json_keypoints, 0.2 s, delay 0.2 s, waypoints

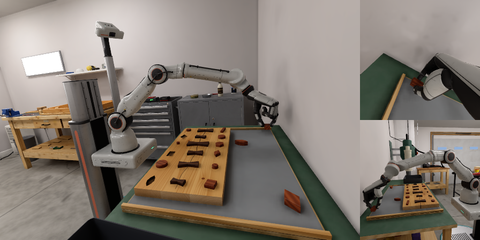R 869 143 65, 5 0 -100, 99 -12 5, 9, tips 22 46 176, 22 89 178, 10 62 90, -14 59 80, -31 59 73. Base. Camera 727 -876 369, -31 92 -25, 95 29 -10
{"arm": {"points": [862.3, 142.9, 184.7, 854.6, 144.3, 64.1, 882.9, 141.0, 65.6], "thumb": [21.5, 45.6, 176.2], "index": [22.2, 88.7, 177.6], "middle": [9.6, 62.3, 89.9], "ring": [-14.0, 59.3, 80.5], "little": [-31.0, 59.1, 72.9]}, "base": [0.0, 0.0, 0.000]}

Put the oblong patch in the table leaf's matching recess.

{"arm": {"points": [800.1, 93.2, 211.7, 796.4, 93.5, 91.3, 816.3, 91.4, 92.4], "thumb": [22.3, 55.1, 173.6], "index": [23.3, 78.7, 174.9], "middle": [9.6, 64.0, 89.3], "ring": [-14.6, 60.5, 79.9], "little": [-30.3, 58.7, 72.9]}, "base": [-0.1, -0.1, -0.001]}
